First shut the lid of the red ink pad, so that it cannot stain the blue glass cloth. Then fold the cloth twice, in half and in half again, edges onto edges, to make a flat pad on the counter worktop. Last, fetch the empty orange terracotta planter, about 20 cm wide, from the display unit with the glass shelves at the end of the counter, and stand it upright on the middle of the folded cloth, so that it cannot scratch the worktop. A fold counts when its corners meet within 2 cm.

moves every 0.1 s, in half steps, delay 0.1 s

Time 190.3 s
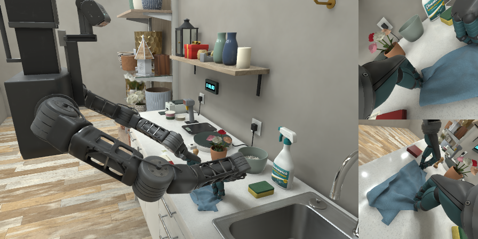C519 R540663471501600499464501593000t514539625i521551626m504550625r488547621e480597401 L514663511497600504414499448000t512459625i518448626m503453625r487453622e428605560

hold
Lm498510494
Ri496482492
hold
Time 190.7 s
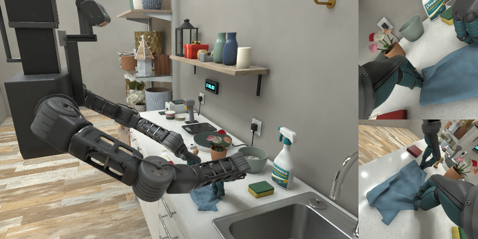C519 R540663471501600499464501593000t515540625i523550625m504550625r488547621e480597401 L514663512497600504415499448000t515458626i522448626m505454625r487453622e428605561

R493496499 L494500500
R489476498i497482491 L493484499
R483452495 L493464496
R480434493 L494446495
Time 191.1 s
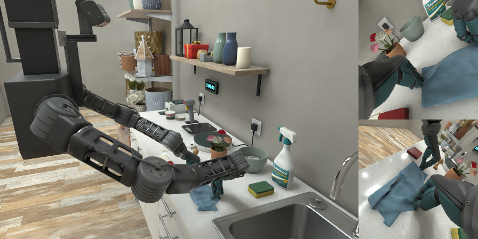C519 R538660471500600499464501593000t514540625i522550626m504550625r488547621e480597400 L513661512496600504415499448000t515458626i522448626m504457623r487453622e428605561

R474430490 L493440496501506496500
R468434490501502501500 L488440495500514492500
R464438489 L486444495499518489500e493482537
R464442486501502501500 L486446495499518489500e493480537
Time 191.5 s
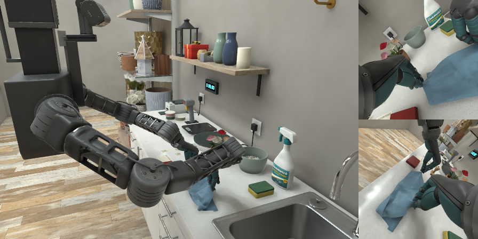C519 R532646469500600499465501594000t514540625i522550626m504550626r488547621e478593390 L511648510501600504411503454000t515458626i522448626m504457623r487453622e428602565

R471450487501504501500 L487456496501516490500
R478464491e494482473 L490466496501512493500
R487480496 L494482497
R496492499
